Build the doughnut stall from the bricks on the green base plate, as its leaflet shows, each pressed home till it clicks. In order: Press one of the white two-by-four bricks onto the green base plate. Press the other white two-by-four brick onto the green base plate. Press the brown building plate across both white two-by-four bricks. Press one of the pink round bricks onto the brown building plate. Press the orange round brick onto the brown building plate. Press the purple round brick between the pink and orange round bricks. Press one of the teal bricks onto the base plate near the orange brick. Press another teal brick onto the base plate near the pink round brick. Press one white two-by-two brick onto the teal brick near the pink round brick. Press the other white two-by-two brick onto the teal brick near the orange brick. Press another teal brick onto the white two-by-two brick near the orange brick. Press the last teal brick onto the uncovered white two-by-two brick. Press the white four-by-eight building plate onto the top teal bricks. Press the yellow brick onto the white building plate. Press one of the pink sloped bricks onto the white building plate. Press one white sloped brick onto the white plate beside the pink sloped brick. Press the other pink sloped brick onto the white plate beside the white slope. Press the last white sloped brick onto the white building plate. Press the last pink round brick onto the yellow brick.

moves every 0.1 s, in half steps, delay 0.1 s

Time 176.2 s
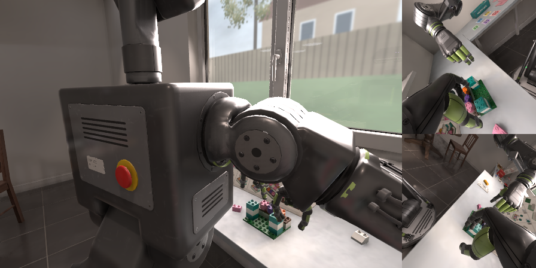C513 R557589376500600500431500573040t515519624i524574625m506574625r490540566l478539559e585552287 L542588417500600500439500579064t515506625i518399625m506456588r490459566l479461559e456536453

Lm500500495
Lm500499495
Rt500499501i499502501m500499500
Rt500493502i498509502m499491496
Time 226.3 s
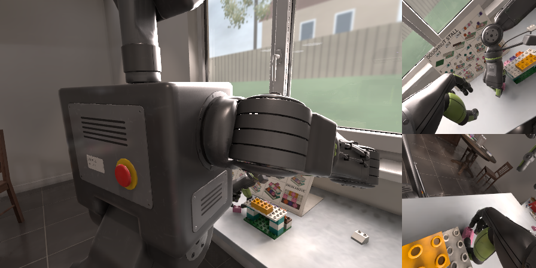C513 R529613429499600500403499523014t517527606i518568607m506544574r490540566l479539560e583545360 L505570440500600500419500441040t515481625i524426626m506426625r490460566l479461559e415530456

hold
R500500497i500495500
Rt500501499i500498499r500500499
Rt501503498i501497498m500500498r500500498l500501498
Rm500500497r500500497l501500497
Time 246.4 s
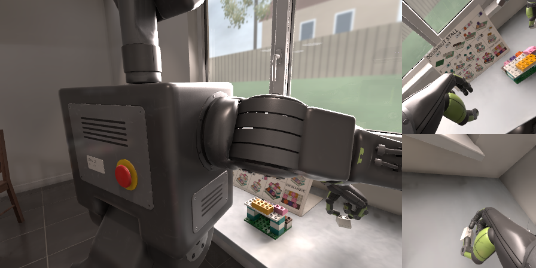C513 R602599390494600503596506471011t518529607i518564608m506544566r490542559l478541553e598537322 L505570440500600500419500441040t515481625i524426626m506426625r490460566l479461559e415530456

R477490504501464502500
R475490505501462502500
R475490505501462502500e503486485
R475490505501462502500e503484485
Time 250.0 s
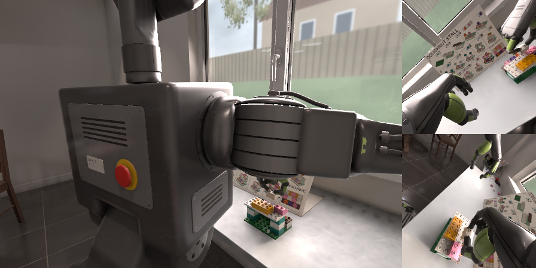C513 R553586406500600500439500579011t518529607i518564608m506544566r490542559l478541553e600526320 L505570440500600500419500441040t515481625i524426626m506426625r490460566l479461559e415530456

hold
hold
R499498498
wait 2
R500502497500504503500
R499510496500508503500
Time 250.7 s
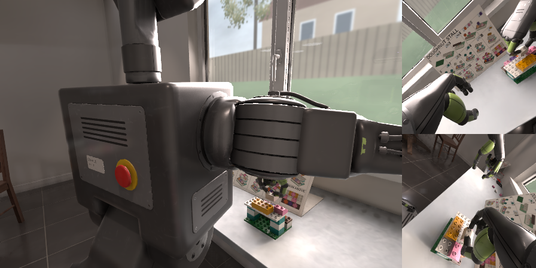C513 R553587406500600500438500578011t518529607i518564608m506544566r490542559l478541553e600527321 L505570440500600500419500441040t515481625i524426626m506426625r490460566l479461559e415530456

R499524496
R497534497500502500500
R497526497
R498510494
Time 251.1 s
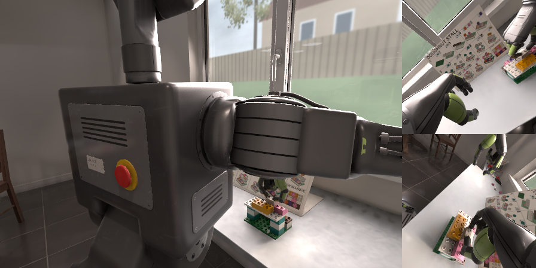C513 R553592406499600500441499581011t518529607i518564608m506544566r490542559l478541553e600529320 L505570440500600500419500441040t515481625i524426626m506426625r490460566l479461559e415530456

R499504496
R497504497
R497502500
R496500501t500503499
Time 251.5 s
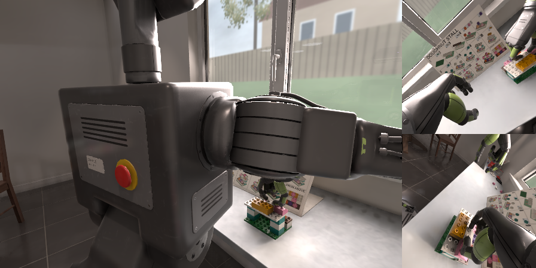C513 R553594405499600500441499581011t518529607i518564608m506544566r490542559l478541553e600530320 L505570440500600500419500441040t515481625i524426626m506426625r490460566l479461559e415530456

R496500498
R498500494t500504499i501495498m500500499r500500499l501500499
R502500493
R505500496t500505498i501494497m500500498r500501498l500500498
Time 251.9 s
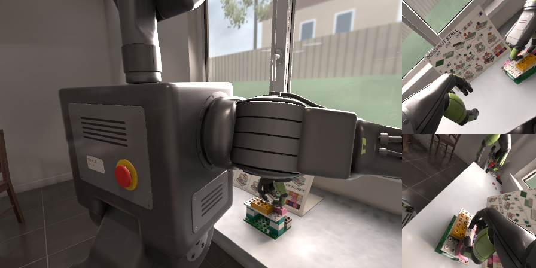C513 R553594405499600500441499581011t518529607i518564608m506544566r490542558l478541553e600530319 L505570440500600500419500441040t515481625i524426626m506426625r490460566l479461559e415530456

R506500500t500506498i501493497
R504500505t500505499i500495498
R500500503t500502499i500498499m500500501r500499500l501500501
R494500500t500499500i500501500r500499501
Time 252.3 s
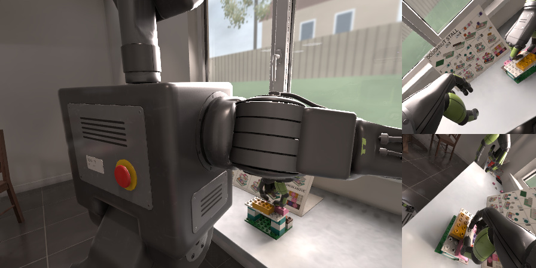C513 R553594405499600500441499581011t518529607i518564608m506544564r490543557l478541551e600530320 L505570440500600500419500441040t515481625i524426626m506426625r490460566l479461559e415530456

Rt500497500i500504500
R496498498t500496501
R497492497500498500500t500497500
R499486498502496499500
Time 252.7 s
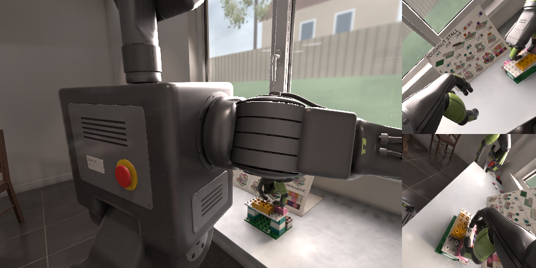C513 R553594405499600500441500581015t518526607i518568608m506544565r490542558l479541553e600530320 L505570440500600500419500441040t515481625i524426626m506426625r490460566l479461559e415530456

R500488500502494499500m500499503r500500502l500499502
Rm500499505l500498503
R500496500500498500500t500501500m500500506r500497504l501497503
Rm500500506r500498504l501498503
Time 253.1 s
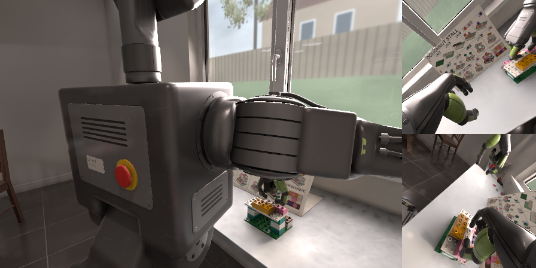C513 R553593405499600500438499579016t518525606i518568608m506544568r490542559l478540554e600530320 L505570440500600500419500441040t515481625i524426626m506426625r490460566l479461559e415530456

hold
Rr500500502l500500502
Rt500505500i500495500m500500501r500500503l500501503
R500498500499498498500
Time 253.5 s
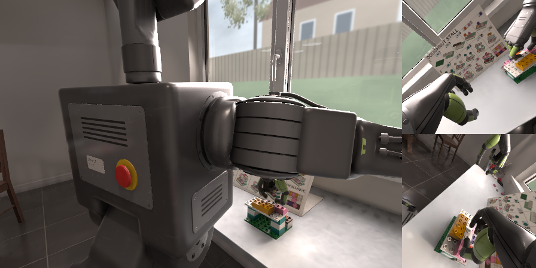C513 R553592405499600500438499579015t518526606i518568608m506543574r490540563l479538558e600530320 L505570440500600500419500441040t515481625i524426626m506426625r490460566l479461559e415530456

R502498499i500495500
R502498499502498499500t500502500i501495500e501492502
R499500498i501495500
Rt500502500i501495500
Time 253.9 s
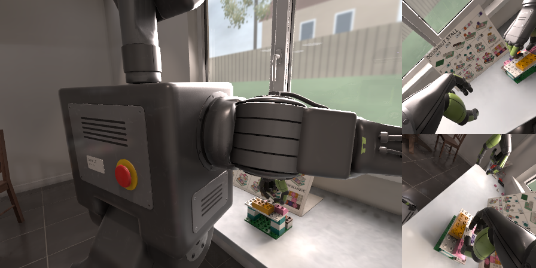C513 R554593405500600500437500578006t518531607i518561608m506543574r490540566l479539560e600529320 L505570440500600500419500441040t515481625i524426626m506426625r490460566l479461559e415530456

R499500498t500503500i500495500
R499502498t500504500i500495500
R499506498i500495500
R500512497497500500500t500503500i501495500
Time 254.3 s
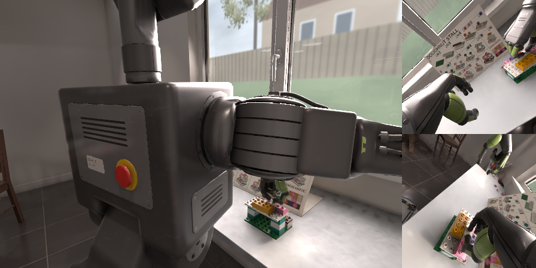C513 R554593405500600500437500578000t518534607i519556608m506543574r490540566l479539560e600529320 L505570440500600500419500441040t515481625i524426626m506426625r490460566l479461559e415530456

R502518496t500503500
R503526495494500500500t500503500
R505528493493500498500t500503500
R506528492493500498500
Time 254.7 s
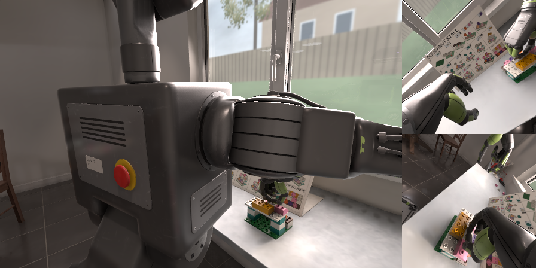C513 R554595406500600499437501578000t518538605i520551606m506543574r490540566l479539560e600530321 L505570440500600500419500441040t515481625i524426626m506426625r490460566l479461559e415530456

R506530492t500502501
Ri499500503
Rt500502502i499503503
hold
hold
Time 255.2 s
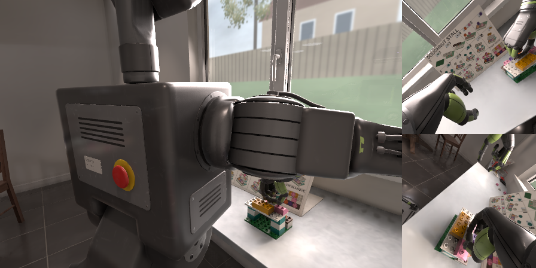C513 R554595406500600498437502578000t517539604i520551605m506543574r490540566l479539560e600530322 L505570439500600500419500441040t515481625i524426626m506426625r490460566l479461559e415530456

R502512496500500500500t500502502i499504503
R499496498504500499500t500492503i498511504
R497488500t501489503i498512503
R497482500503500500500t501488502i498512502
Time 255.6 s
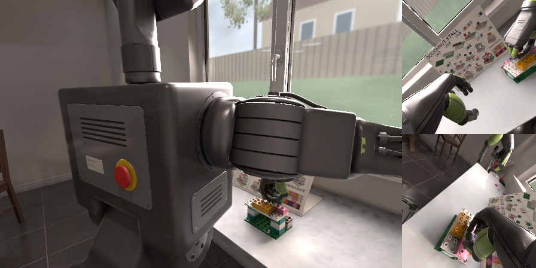C513 R554594406500600499437501578002t518535607i518560608m506544574r490540566l479539560e600529321 L506570440500600500419500441040t515481625i524426626m506426625r490460566l479461559e415530456

R497474500t500497500i499503501
R497468497i500499500
R499464498i500497500
R499464498
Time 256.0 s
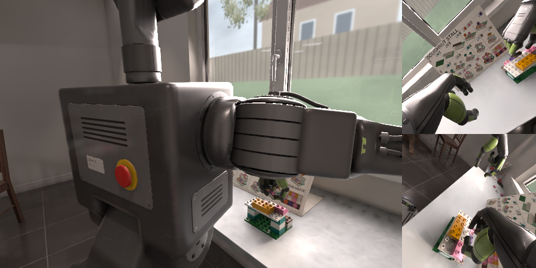C513 R554588406500600500437500578007t518531607i518563608m506544574r490540566l479539560e600527320 L505570440500600500419500441040t515481625i524426626m506426625r490460566l479461559e415530456

R497472500t500501499
R497482500i500499499
R499490498
hold
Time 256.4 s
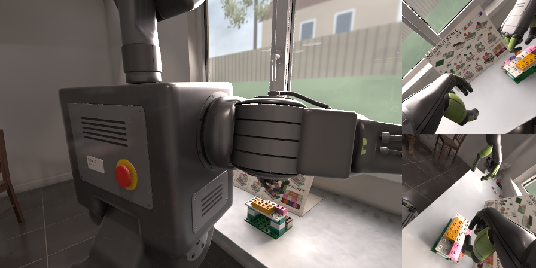C513 R553584406500600500437500578006t518532606i518562608m506544574r490540566l479539560e600526320 L505570440500600500419500441040t515481625i524426626m506426625r490460566l479461559e415530456

hold
hold
B500502499
B501509495
B503519490
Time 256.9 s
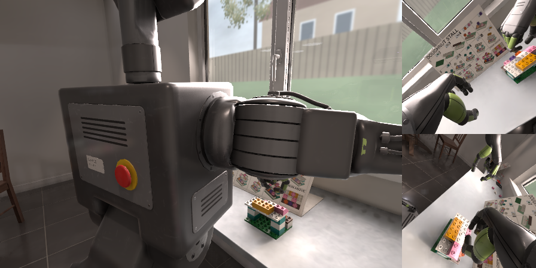C513 R553584406500600500437500578005t518532606i518562608m506544574r490540566l479539560e599526320 L505570440500600500419500441040t515481625i524426626m506426625r490460566l479461559e415530458

B505530485
B506539481
B507547477
R496498501 B508553474
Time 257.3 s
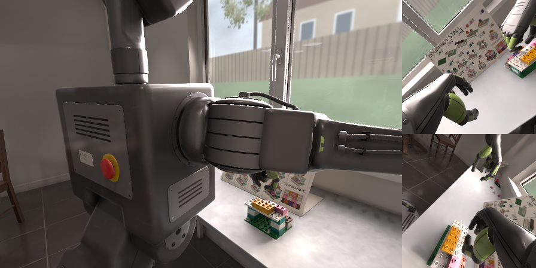C513 R546584411500600500441500581005t518532606i518562608m506543574r490540566l479539560e591526323 L500570448500600500416500445040t515481625i524426626m506426625r490460566l479461559e411530467

B510558471
B510561469
B511563468
B511564468
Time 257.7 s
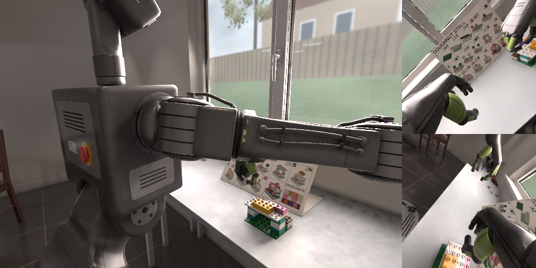C513 R534584423500600500448500586005t518532606i518562608m506543574r490540566l479539560e571526330 L491570463500600500412500453040t515481625i524426626m506426625r490460566l479461559e405530489

B510563469
B509559470
B509555472
B508549475
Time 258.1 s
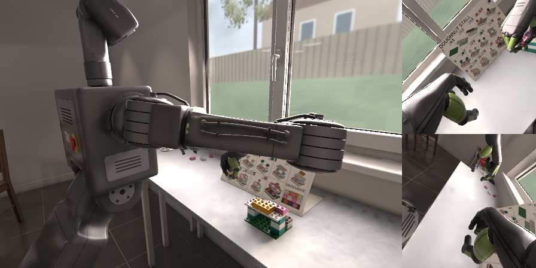C513 R520584437500600500458500591005t518532606i518562608m506544574r490540566l479539560e545526342 L481570482500600500407500462040t515481625i524426626m506426625r490460566l479461559e399530519

B507541480
B505532484
B503523488
B502513493
